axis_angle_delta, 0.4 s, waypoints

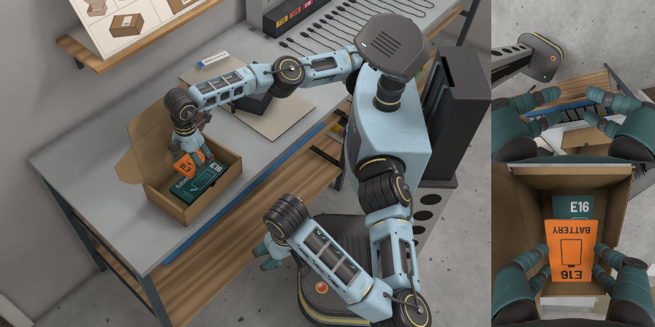R 561 59 113, 0 0 -100, -82 57 0, 61, tips 19 -41 130, 19 36 131, -19 36 131, -19 -41 131. L 297 360 150, -1 -14 -99, 87 49 -8, 28, tips 19 22 109, 19 -22 109, -19 -22 109, -19 22 109. Base. Camera 318 868 1122, 7 -62 -78, -100 -7 -3

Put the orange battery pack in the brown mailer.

right position: -0.1 -0.1 -3.6; rotation: 0.20 -0.18 0.96 0.2; gripper: 4.6; thumb: 0.0 1.1 -0.1; index: 0.0 -1.8 -0.3; middle: 0.0 -1.7 -0.3; ring: 0.0 1.7 -0.1
left rotation: 0.34 -0.43 0.83 0.6; gripper: 2.8; thumb: 0.0 0.0 0.0; index: 0.0 0.0 0.0; middle: 0.0 0.0 0.0; ring: 0.0 0.0 0.0
base: 0.0 0.0 0.0
